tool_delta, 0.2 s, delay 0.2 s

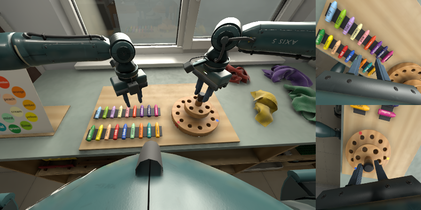R 166 313 325, -1 100 1, -46 -1 89, 34. L -95 345 322, 1 100 0, 88 0 48, 39. Base. Head -3 49. Camera 467, 0 75 66, 100 0 0

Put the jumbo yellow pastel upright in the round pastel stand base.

R499500500500500392500 L500500500 B500500500
